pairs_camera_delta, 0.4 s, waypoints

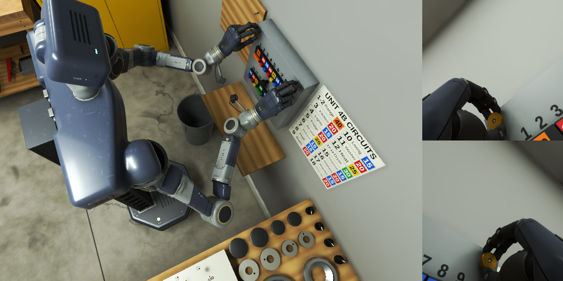R 277 -172 800, 91 -38 18, 6 -32 -95, 17, tips 14 34 123, 26 67 126, 6 66 125, -10 41 57, -22 41 52. L 165 -400 892, 90 -38 19, -6 32 94, 17, tips 20 -35 123, 24 -67 126, 5 -66 125, -10 -41 57, -21 -40 52. Base. Camera 1989, 3 -39 -92

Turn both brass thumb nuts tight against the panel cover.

R: position x=+0 y=+0 z=+5 rotation rx=+16.6 ry=-7.5 rz=+3.7 grip=-14 thumb thumb_x=+3 thumb_y=+17 thumb_z=-7 index index_x=-5 index_y=-19 index_z=-6 middle middle_x=+0 middle_y=-15 middle_z=-6 ring ring_x=-1 ring_y=+0 ring_z=+0 little little_x=+1 little_y=-1 little_z=+1 | L: position x=+0 y=+2 z=+5 rotation rx=+16.8 ry=-7.5 rz=+4.2 grip=-15 thumb thumb_x=-6 thumb_y=-18 thumb_z=-8 index index_x=-2 index_y=+17 index_z=-6 middle middle_x=+0 middle_y=+15 middle_z=-6 ring ring_x=-1 ring_y=-2 ring_z=-1 little little_x=+0 little_y=-1 little_z=-1 | base forward=+0 left=+0 turn_left=+0.0
